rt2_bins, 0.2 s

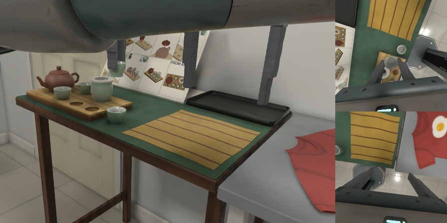R 396 -341 161, 0 0 -100, 0 -100 0, 128. L 482 7 148, 1 -1 -100, -91 -42 -1, 48. Base. Camera -40 -533 271, 77 54 -32, 59 -81 6

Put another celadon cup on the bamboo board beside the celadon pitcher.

0 128 128 128 128 128 128 0 109 163 133 127 128 138 168 128 128 128
